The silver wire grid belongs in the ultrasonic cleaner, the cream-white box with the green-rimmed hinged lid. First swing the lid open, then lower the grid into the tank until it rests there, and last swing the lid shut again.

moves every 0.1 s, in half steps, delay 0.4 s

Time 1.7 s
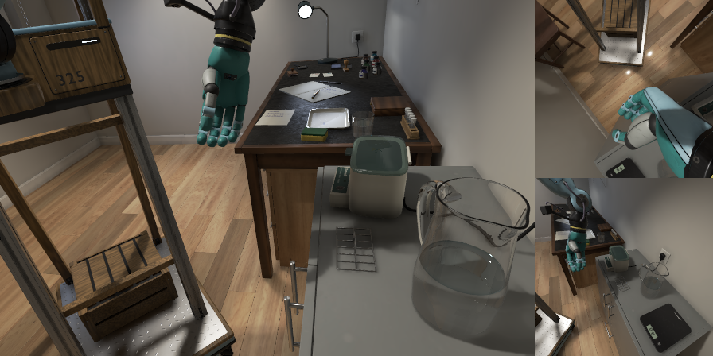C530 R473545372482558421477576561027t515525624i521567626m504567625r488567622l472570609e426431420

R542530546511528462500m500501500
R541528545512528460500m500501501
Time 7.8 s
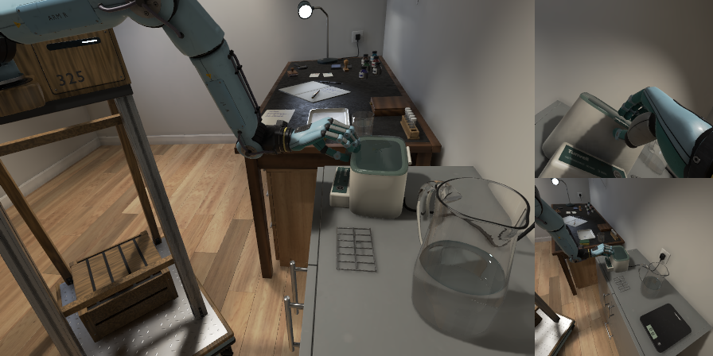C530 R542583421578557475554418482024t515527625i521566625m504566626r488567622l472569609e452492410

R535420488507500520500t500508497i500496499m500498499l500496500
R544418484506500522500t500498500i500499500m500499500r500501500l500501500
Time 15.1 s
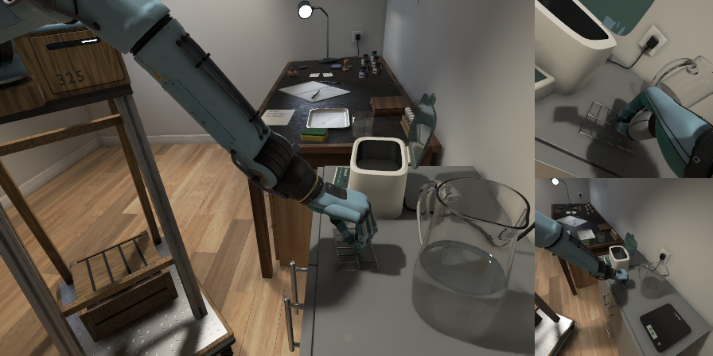C530 R533605370520598496596479481000t515539625i521553626m504555626r487549622l472551609e436486372

R498438499
R498452499
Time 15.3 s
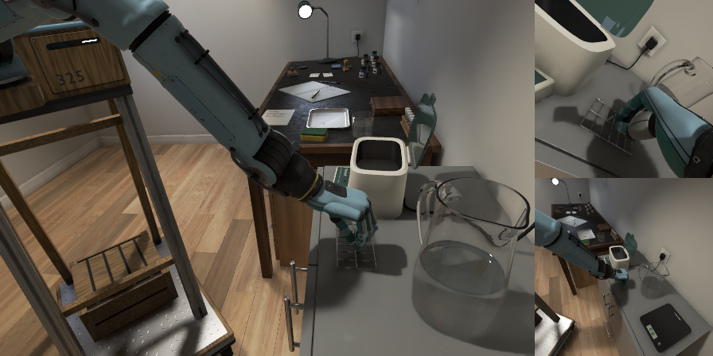C530 R533604370520598496596479481000t515540624i521555626m504556626r487549622l472551609e436485373

hold
hold
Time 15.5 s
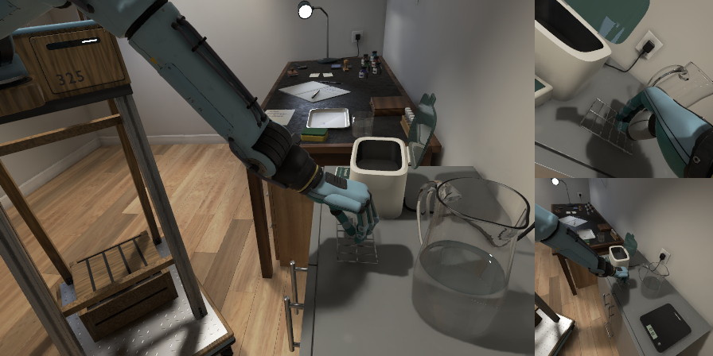C530 R533599370520598496596479481000t515540625i521554626m504556626r487549622l472551609e436481373

R499496502
hold
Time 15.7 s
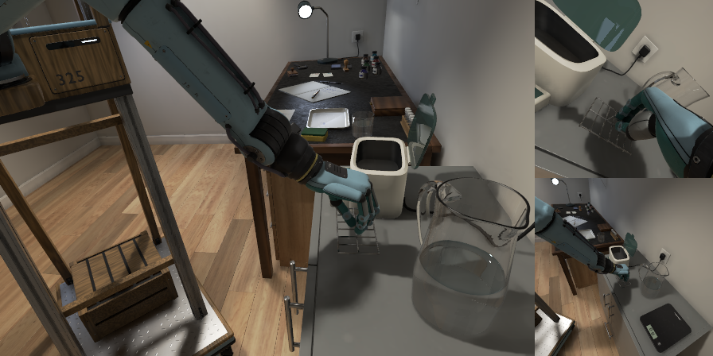C530 R533594370521598496596479481000t515540625i522554625m504556626r487549622l472551609e435476374

hold
R500480504
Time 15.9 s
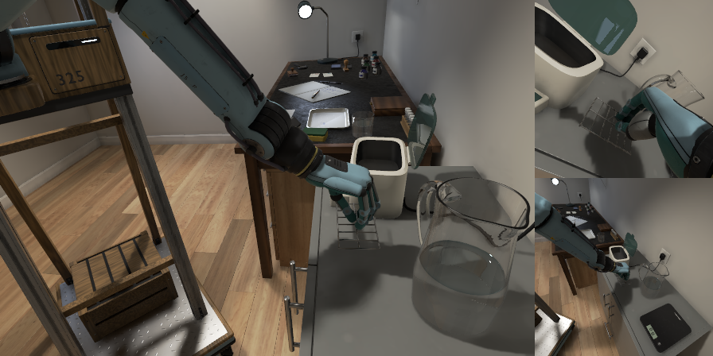C530 R533592370520598496596479481000t515540625i522554625m504556626r487549622l472551609e434474374

R502462508500502500500
R508436518499504502500
R513418529497506501500
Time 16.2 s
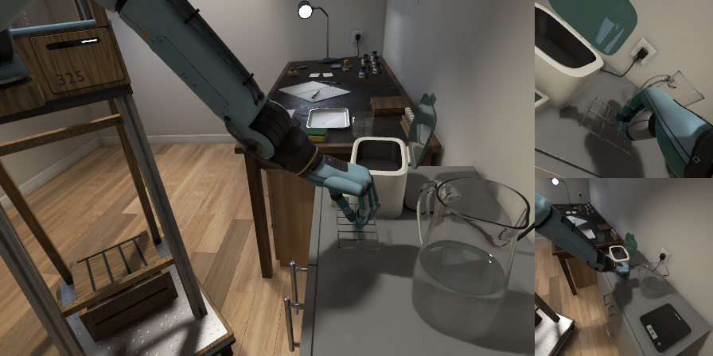C530 R533592370520598496596479481000t515540625i522554625m504555626r487549622l472551609e434473374

R523406548496508502500
R530408560496510502500
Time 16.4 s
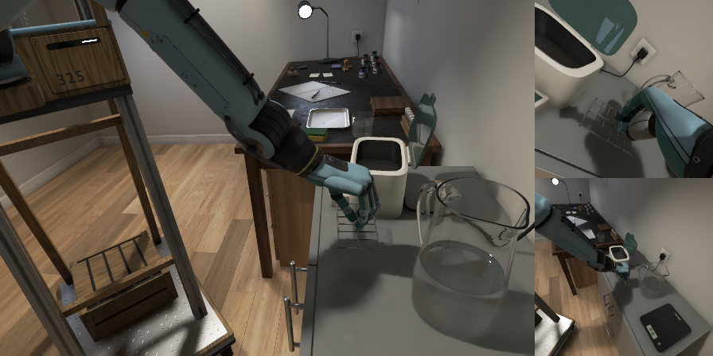C530 R533591370520598496596479481000t515540625i522554625m504555626r487549622l472551609e434473375

R541422580498510503500
R550442592496512502500
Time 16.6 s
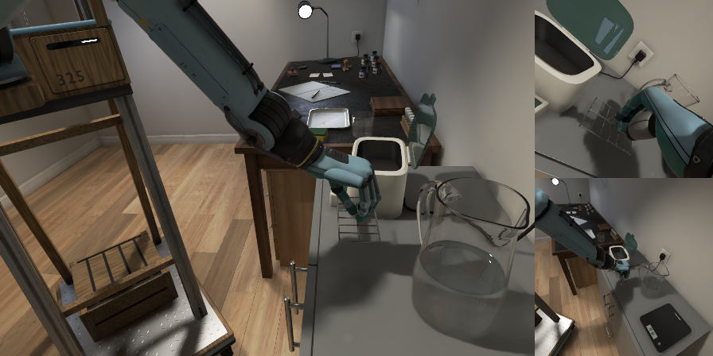C530 R534587371520598496596480480000t515540625i522554625m504555626r487549622l472551609e434469377

R554464604496510502500
R555480607496510502500
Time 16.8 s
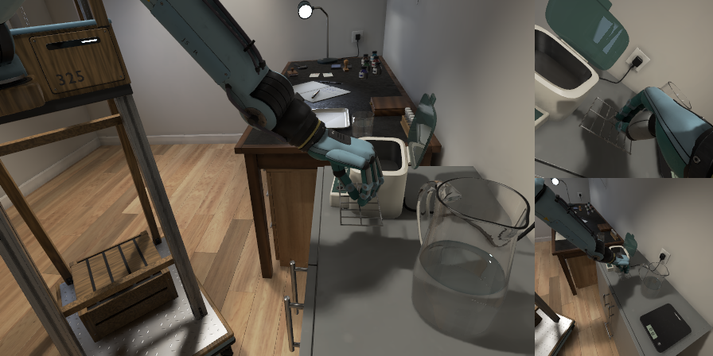C530 R535579374520598495596480479000t515540625i522554625m504555625r487549622l472551609e435463384

R554492602497508501500
R551500598497508501500
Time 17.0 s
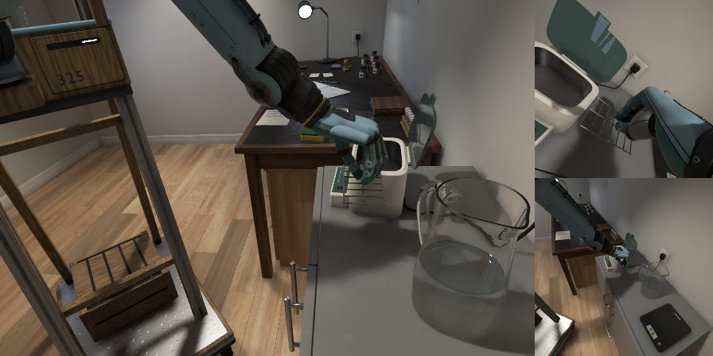C530 R538572380518598493595480476000t515540625i522554625m504555625r487549622l472551609e438457394

R546504590497506501500
R542508586497504501500
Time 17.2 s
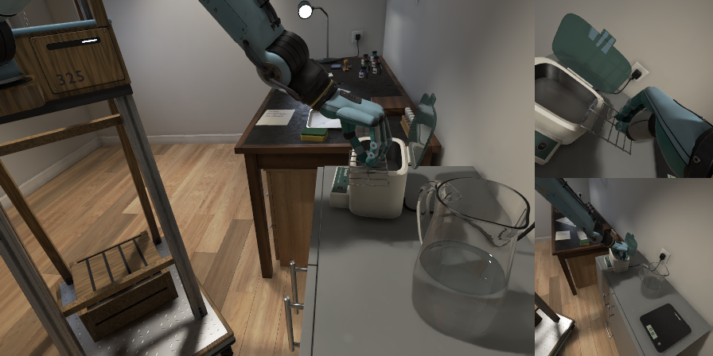C530 R543569388517598492594481473000t515540625i522554625m504555625r487549622l472551609e441456408

R534508569
R523506551498502499500
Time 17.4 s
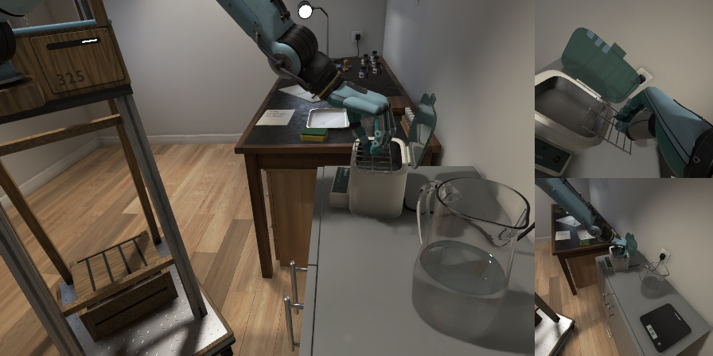C530 R548568397516598491594482471000t515540625i522554625m504555625r487549622l472551609e444458422

R513502529
hold
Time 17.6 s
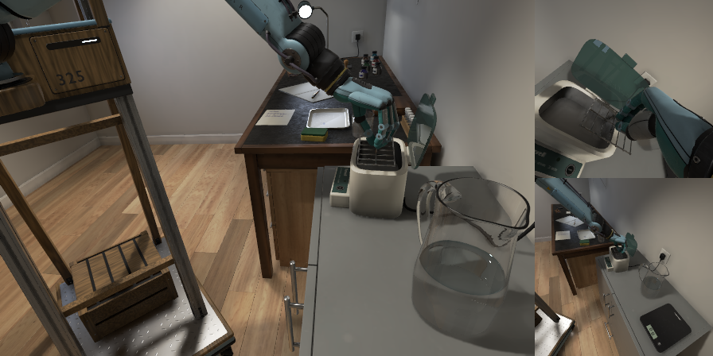C530 R552569405516598491593482469000t515540625i522554625m504555625r487549622l472551609e446462435

hold
hold
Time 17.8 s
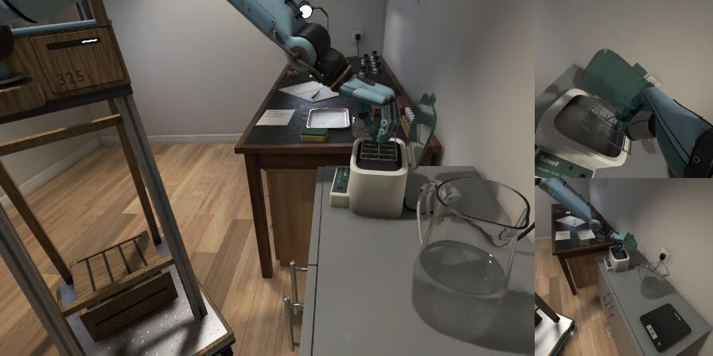C530 R555570411515598490593482468000t515540625i522554625m504555625r487549622l472551609e447468445

hold
hold
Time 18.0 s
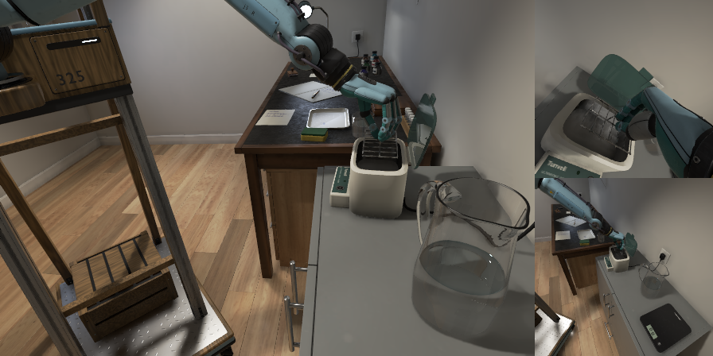C530 R557570414516598490593482468000t515540625i522554625m504555625r487549622l472551609e447471450

hold
R497498498
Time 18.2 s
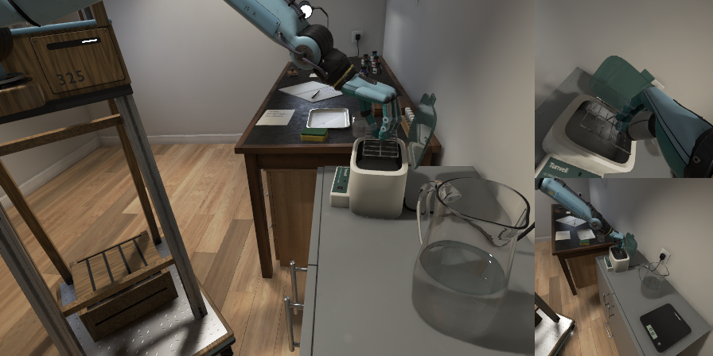C530 R557571415516598489593482468000t515540625i522554625m504555625r487549622l472551609e447472451

R496498495
hold
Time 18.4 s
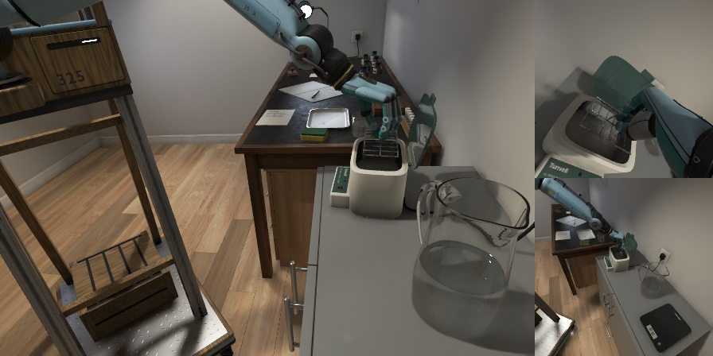C530 R558571415516598489593482468000t515540625i522554625m504555625r487549622l472551609e447472451

hold
hold
R497512501
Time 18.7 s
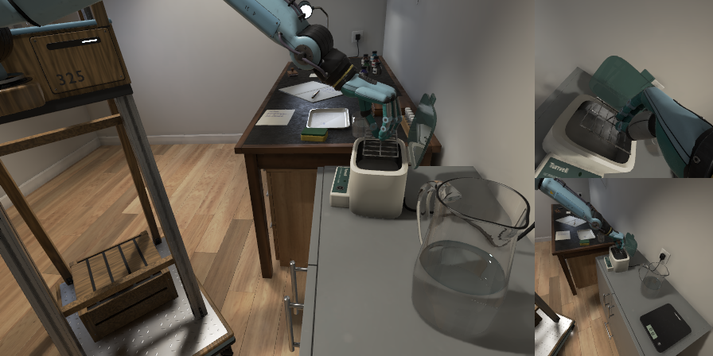C530 R557571415516598489593482468000t515540625i522554625m504555625r487549622l472551609e447472451

R497530501500498500500
R497548501
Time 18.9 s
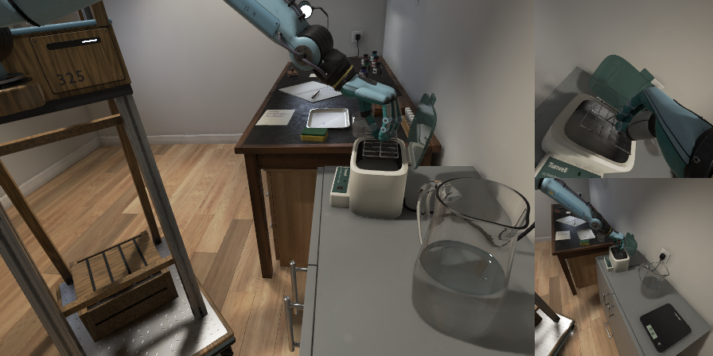C530 R557571414516598489593482467000t515540625i522554625m504555625r487549622l472551609e447471451

R497558501
R497564501
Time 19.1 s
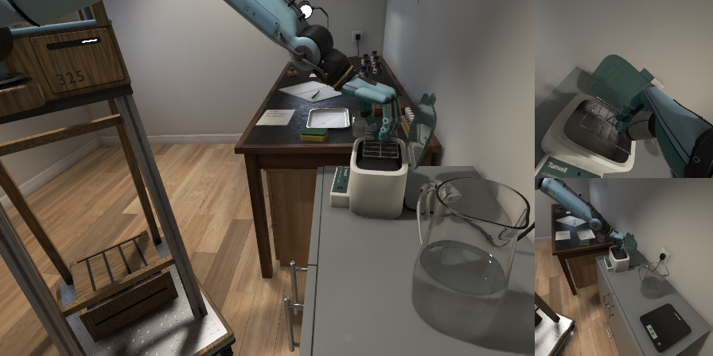C530 R557571414516598489593482468000t515540625i522554625m504555625r487549622l472551609e447471451

R499562502
R497554501
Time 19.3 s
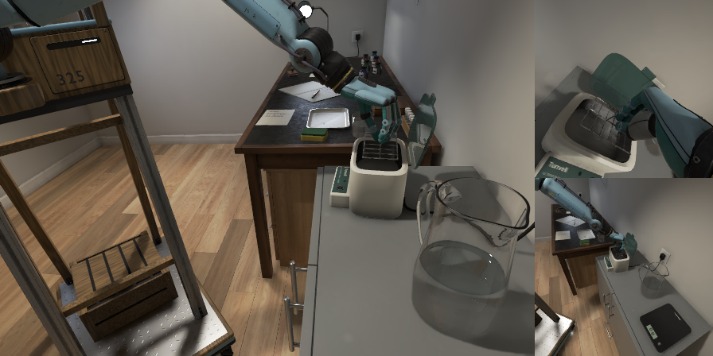C530 R557573414516598489593482468000t515540625i522554625m504555625r487549622l472551609e448473450

R497542501
R498530499
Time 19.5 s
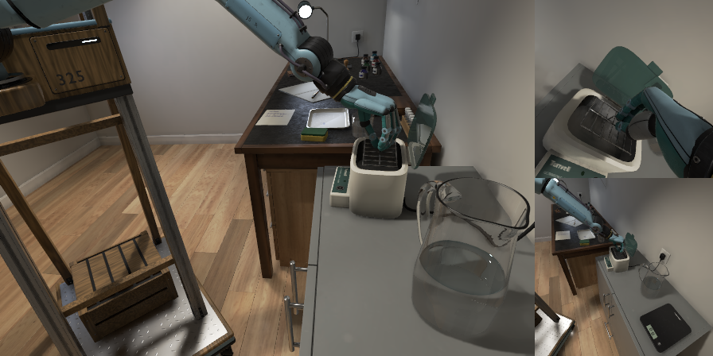C530 R557578414516598489593482468000t515540625i522554625m504555625r487549622l472551609e449475448

R497522501
R497514501
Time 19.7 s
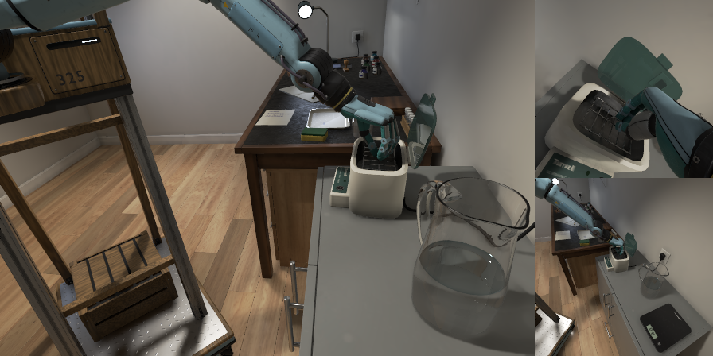C530 R557584414516598489593482468000t515540625i522554625m504555625r487549622l472551609e450479447

hold
hold
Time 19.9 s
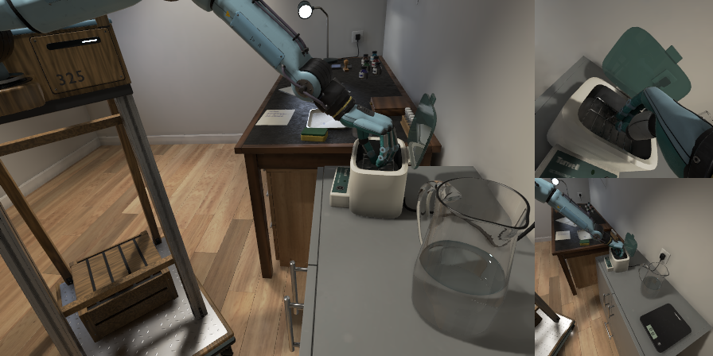C530 R557588414516598489593482468000t515540625i522554625m504555625r487549622l472551609e451482446

Rt501503499m500498499
hold
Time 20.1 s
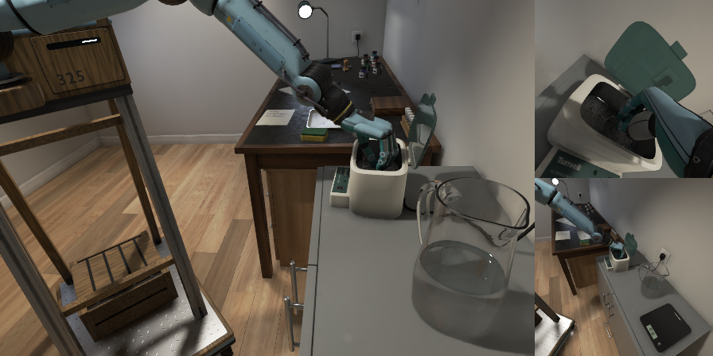C530 R557590414516598489593482468000t515540625i522554625m504555625r487549622l472551609e451484446

hold
hold
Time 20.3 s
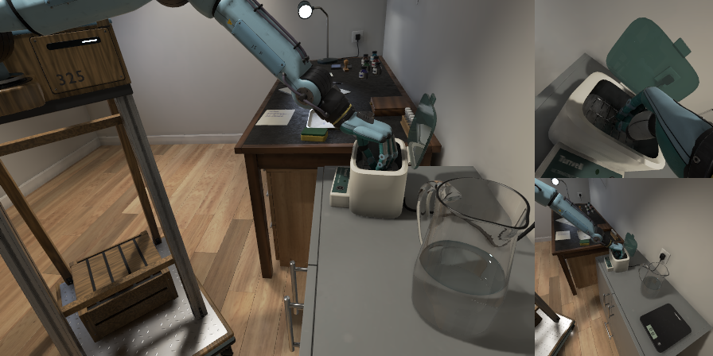C530 R557591414516598489593482468000t515541624i521553625m504555625r487549622l472551609e451485446

hold
R500496504
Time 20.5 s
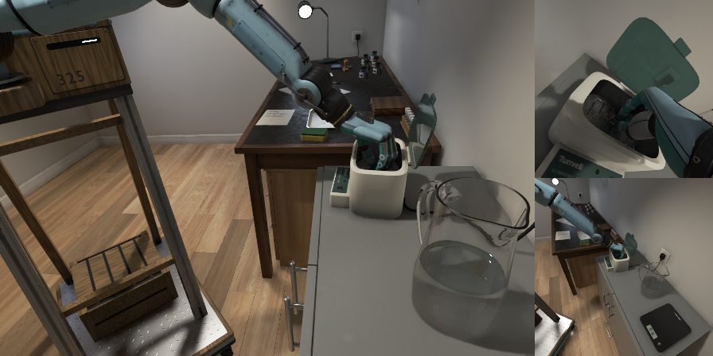C530 R557591414516598490593482468000t515541624i521553625m504555625r487549622l472551609e451485446

hold
hold
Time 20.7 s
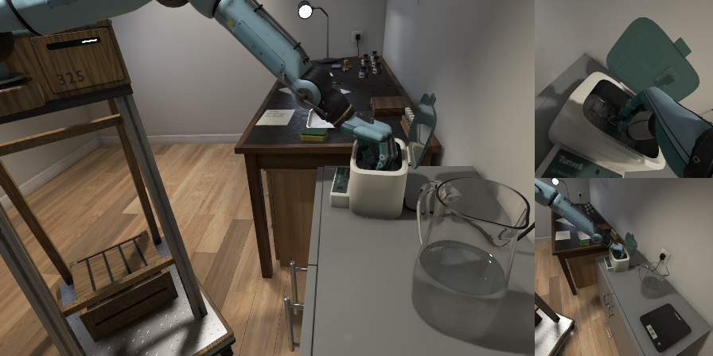C530 R557591414516598490593482468000t515541624i521553625m504554625r487549622l472551609e451485446

hold
hold
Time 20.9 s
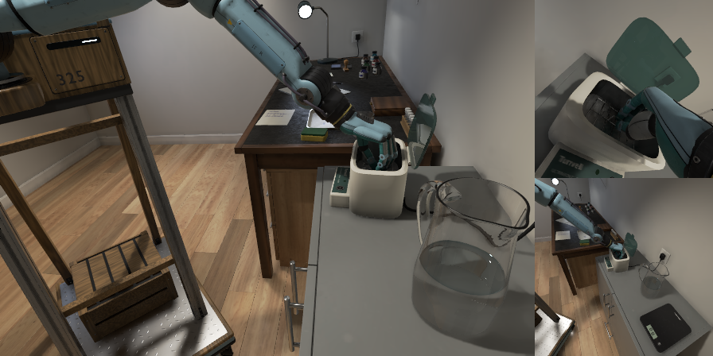C530 R557591414516598490593482468000t516541624i521553625m504554625r487549622l472551609e451485446

Rt500502500i500499500
R498494499t499500500i500499500m500499500
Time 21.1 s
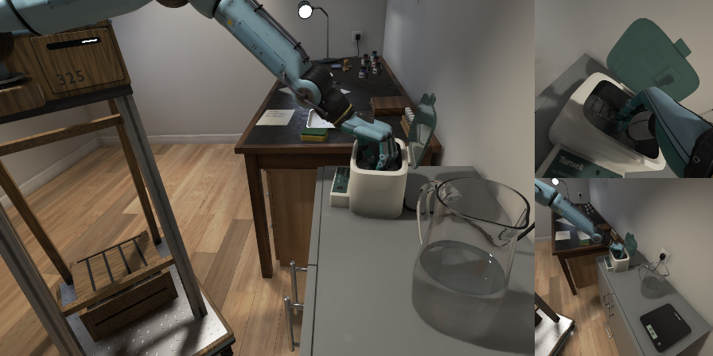C530 R557591415516598489593482468000t516541624i521553625m504554625r487549622l472551609e451485446

Rt500499500i500501500m500501500r500501500l500501500
hold
Rt500499500i500502500m500502500r500502500l500502500
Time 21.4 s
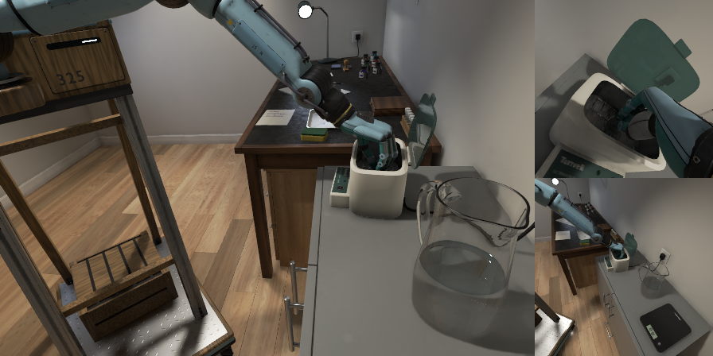C530 R557591415516598490593482468000t516541624i521553625m504554625r487549622l472551609e451485446

R497492501t500499500i500502500m500502500r500502500l500502500
R497478501t500495500i500505500m500505500r500506500l500505500
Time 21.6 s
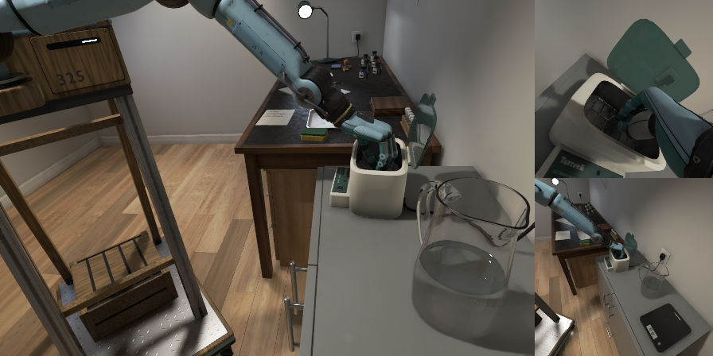C530 R557591415516598490593482468000t515540625i522554625m504554625r487549622l472551609e451485446

R497460501t500491500i500508500m500508500r501508500l500512500
R497440501t500491500i500508500m500508500r500512500
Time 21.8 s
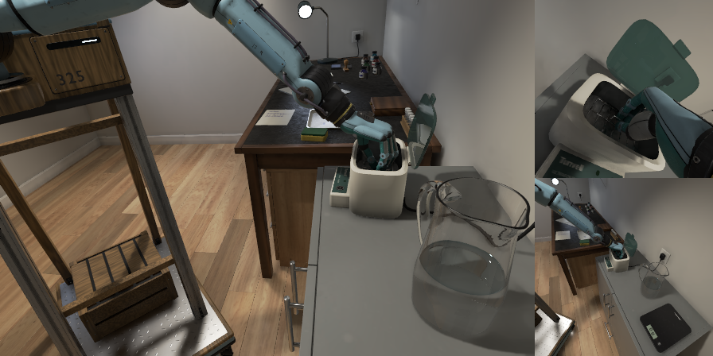C530 R558591415516598490593482468000t515540624i522554625m504555625r487550622l472552609e451485446

R497424501m500505500r500508500
R503400499499498495500r500506500l500505500
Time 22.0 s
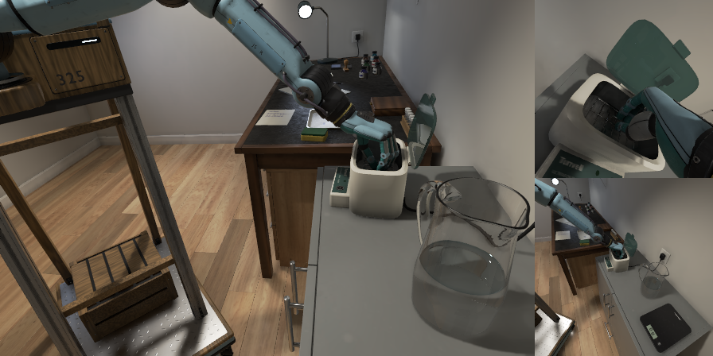C530 R557590415516598490593482468002t515539625i522556625m504556625r487551622l472553609e451485446

R505384499497498489500r500503500
R512372495497498482500e474408473
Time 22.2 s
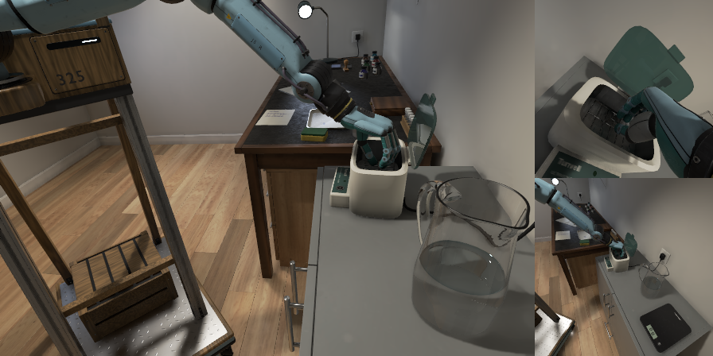C530 R558587415516598490593482468012t515534625i522561625m504561625r488557622l472560609e451483447

R518368497495498476500e473410459
R528368491496498472500i499500500e476422451
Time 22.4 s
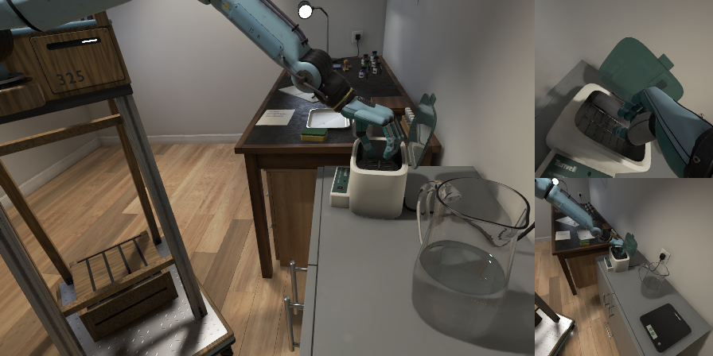C530 R558581415516598489593481468019t515530625i522564625m504564625r488563622l472564609e450479448

R538378490496498472500e481444454
R559404484496498475500
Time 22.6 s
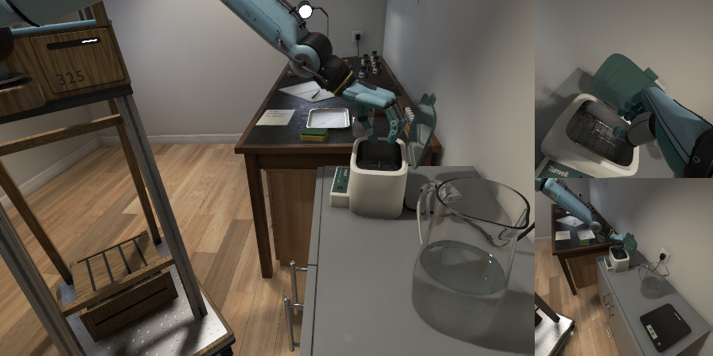C530 R559571415520597489593478469020t515529625i522564625m504564625r488564622l472567609e448472447

R574436477498498480500
R579474477498498485500
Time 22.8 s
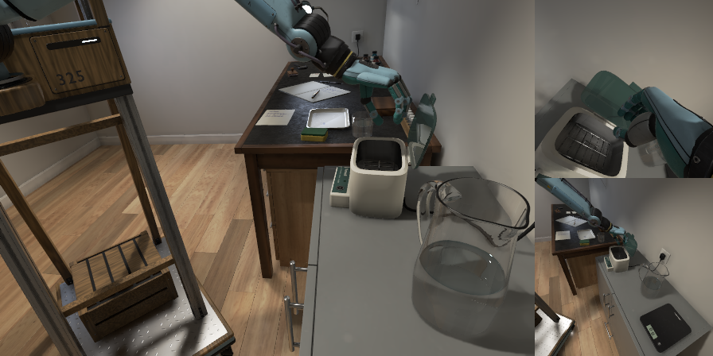C530 R561560414527596488591471470020t515529625i522564625m504564625r488565622l472567609e446464444

R570502476497500489500
R543526486500500493500
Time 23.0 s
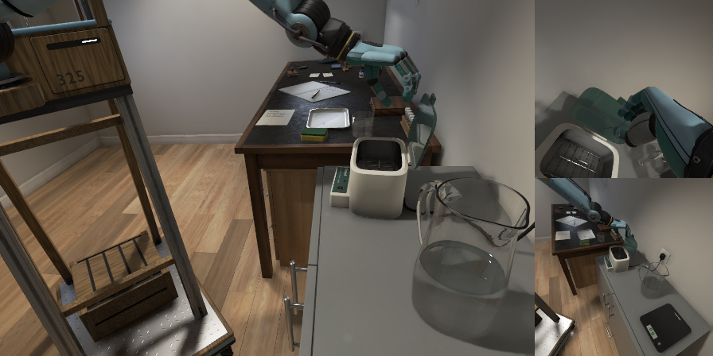C530 R565549413535593487588463471020t515529625i521564625m504564625r488565622l472567609e444459441

R519540495
R501542498
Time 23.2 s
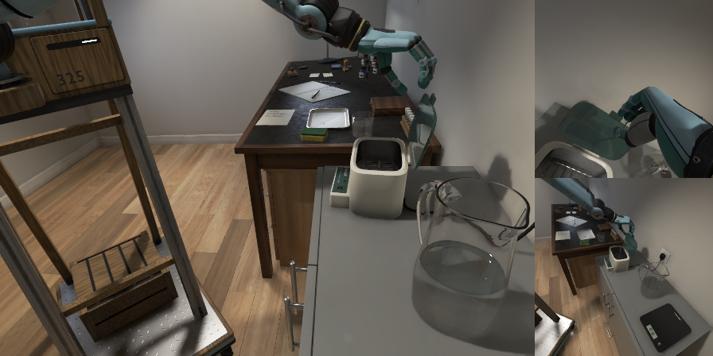C530 R572544411540591486586458472020t515529625i521564625m504564625r488565622l472567609e445460439

R495538501
R495524501
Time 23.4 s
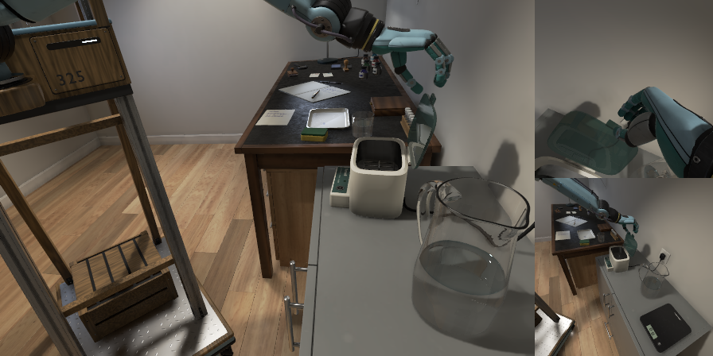C530 R578545409542590485585455472020t515529625i521564625m504564625r488565622l472567609e447466438

R496512502
R497502501
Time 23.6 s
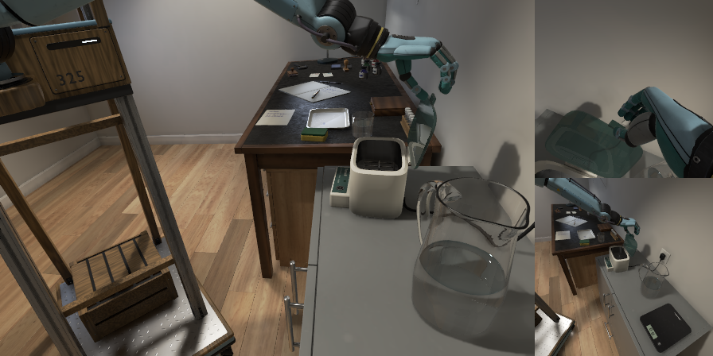C530 R579549409543589486585455472020t515529625i521564625m504564625r488565622l472567609e449471437

hold
hold
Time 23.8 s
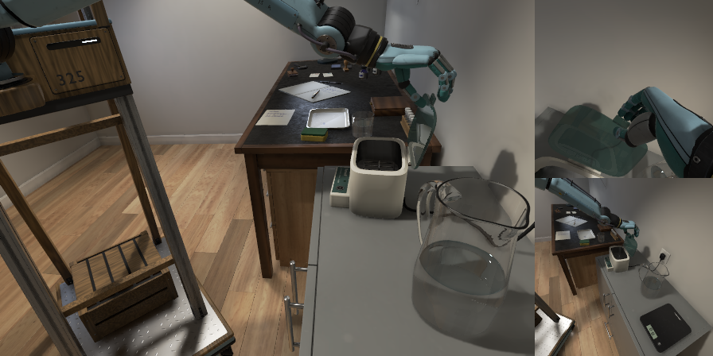C530 R579552409543589486585455472020t515529625i521564625m504564625r488565622l472567609e450473436

R479496504498500496500
R460496509496500491500
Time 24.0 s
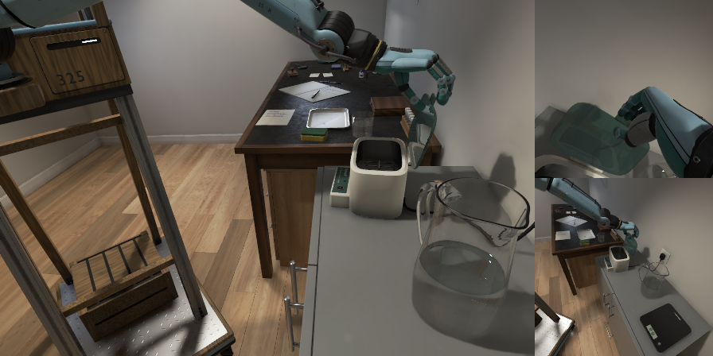C530 R579553409543589486585455472020t515529625i521564625m504564625r488565622l472567609e450473435

R436498518493500484500
R419504526493500480500
R411514533493500477500
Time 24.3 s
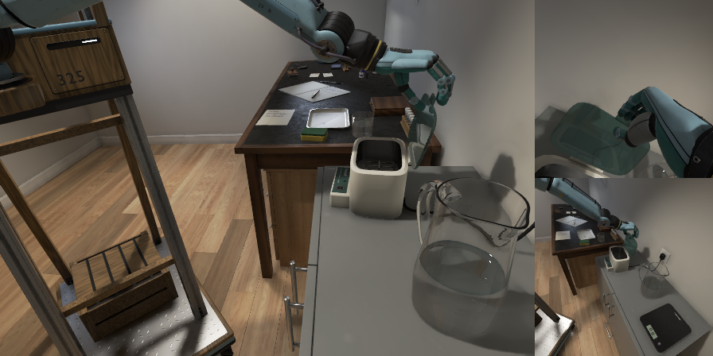C530 R579554409543589486585455472020t515529625i521564625m504564625r488565622l472567609e450473435

R408524534494500475500
R411536533493498477500
